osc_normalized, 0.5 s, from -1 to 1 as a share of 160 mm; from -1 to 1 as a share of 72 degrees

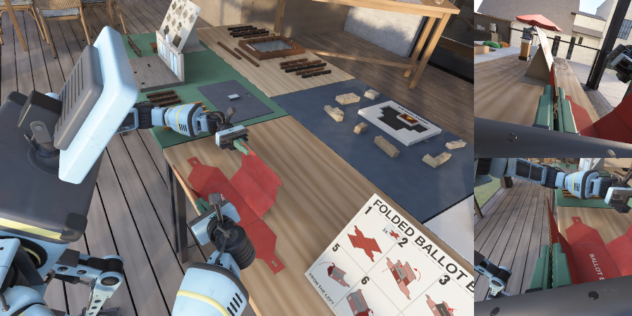R 475 -31 960, -29 90 -33, 88 39 27, 3. L 647 196 951, 40 -91 8, -92 -40 0, 3. Base. Camera 439 -575 1587, 17 75 -64, 98 -16 8

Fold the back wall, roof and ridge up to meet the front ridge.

[0.186, 0.079, -0.005, -0.064, 0.150, 0.000, 1.00, -0.093, -0.040, -0.019, 0.001, -0.007, 0.000, 0.99, 0.000, 0.000, 0.000]
